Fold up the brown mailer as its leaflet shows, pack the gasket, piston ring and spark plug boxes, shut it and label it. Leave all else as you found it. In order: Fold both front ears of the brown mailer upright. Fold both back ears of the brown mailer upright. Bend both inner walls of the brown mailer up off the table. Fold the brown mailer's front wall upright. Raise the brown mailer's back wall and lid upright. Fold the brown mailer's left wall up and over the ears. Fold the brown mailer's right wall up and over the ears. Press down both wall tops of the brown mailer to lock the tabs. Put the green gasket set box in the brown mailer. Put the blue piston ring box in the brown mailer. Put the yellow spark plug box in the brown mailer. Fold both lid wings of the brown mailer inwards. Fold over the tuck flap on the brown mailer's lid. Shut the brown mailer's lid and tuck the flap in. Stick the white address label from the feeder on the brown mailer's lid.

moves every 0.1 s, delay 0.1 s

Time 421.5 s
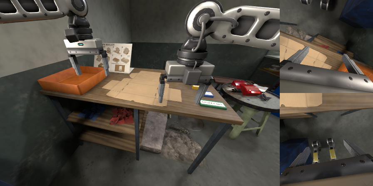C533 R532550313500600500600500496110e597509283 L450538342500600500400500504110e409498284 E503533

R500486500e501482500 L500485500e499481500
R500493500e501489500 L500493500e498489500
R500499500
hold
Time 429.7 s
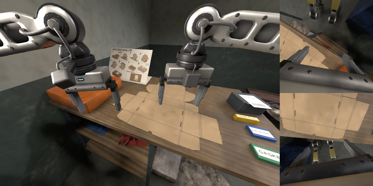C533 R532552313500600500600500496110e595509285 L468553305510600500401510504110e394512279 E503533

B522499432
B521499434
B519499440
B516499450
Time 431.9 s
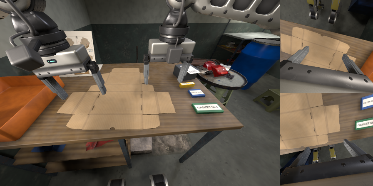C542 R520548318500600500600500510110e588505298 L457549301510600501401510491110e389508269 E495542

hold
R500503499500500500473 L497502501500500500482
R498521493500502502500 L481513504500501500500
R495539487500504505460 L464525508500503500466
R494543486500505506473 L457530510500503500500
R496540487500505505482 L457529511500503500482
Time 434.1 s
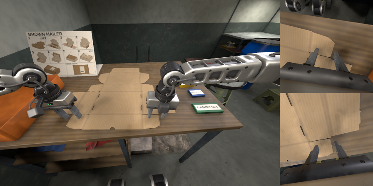C542 R517592310490600500600510501050e593526300 L425592308510600500401510499050e375530252 E495542

R493505500 L506505500
R490502499 L511502499
R497502496500498501500 L516502493500499500500
R508502492500497501500 L519502485500498499500
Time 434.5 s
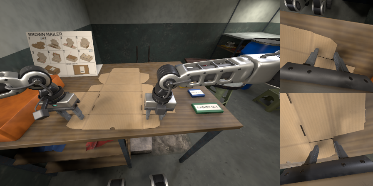C542 R515593310491600500600509502051e591527302 L427593308509600500400509498051e376530253 E495542

R515502489500497501500 L523502479499498498500
R516502488499497501500 L524502479499498498500
R515502488499497501500 L524501480499497498500e500498501
R515502488e517498488 L523501479500497497500e501497501
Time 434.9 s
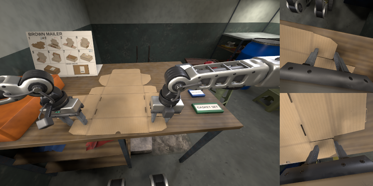C542 R522593306492600500599508506051e597527298 L434593301507600501400507494052e376530254 E495542

R515501488499497502500 L523501479499497497500
R514500489 L522500481499497497500
R508494493500498504500 L515493488499499495500
R500486497500499506500 L509486495500500493500
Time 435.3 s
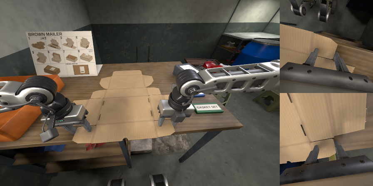C542 R529593302491600499599509509051e604526293 L441593293508600501401508490051e376530255 E495542

R495481499499500507500 L506482499501500492500
R493481499499500507500 L507482500501500492500
R491482499499500508500 L510482501500500492500
R492486499499500507500 L509485501500500493500
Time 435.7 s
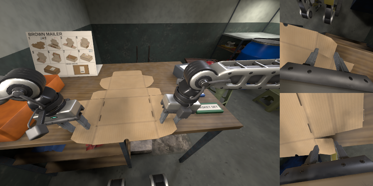C542 R528586301483599498598517510051e608525289 L443586293517599502402517490051e375529251 E495542

R503500500500500502500 L497500499500500498500
R514515501500499497500 L486516498500501503500
R512523501500500497500 L488523499
R504524500 L496524500500500501500
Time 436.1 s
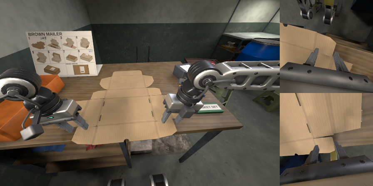C542 R531588301483598498598518510050e610526286 L441588292517598501402517490050e374529248 E495542

R496515500 L504515500
R491503500 L509503501
R489490500500500504500e498494502 L511490501501500496500
R490480499500499507500 L510480501501500492500
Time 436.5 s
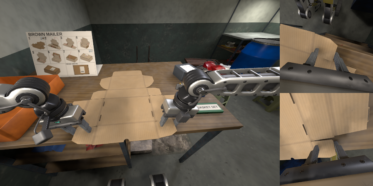C542 R529592301483598498598517509051e609529288 L442592292517599501402517490051e374531250 E495542

R486475498500499509500 L514476501501500490500
R481478498499500509500 L519478502500500491500
R475483498499500507500 L525482502500500493500e505492512
R471486498500500504500 L529486502
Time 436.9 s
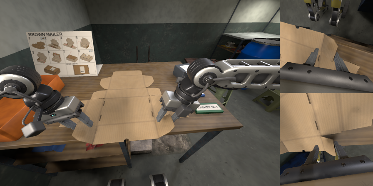C542 R523583301472596497595528509050e610526287 L448582293528596502405528490050e374529249 E495542

R468491497500500501500 L532491503
R467496497e468491524 L534496503500500501500
R467505497500500500500e466495523 L533506503
R469515497500500500500e467503521 L531515503
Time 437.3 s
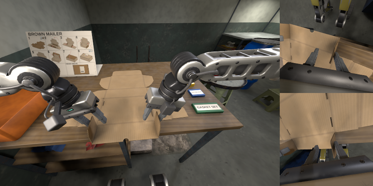C542 R509579299471596497595529510050e599523296 L463579295529596503405529490050e380525262 E495542

R476525498e474511516 L524525502
R485530498e483514510 L516529501
R493520499 L507519500
L502506500
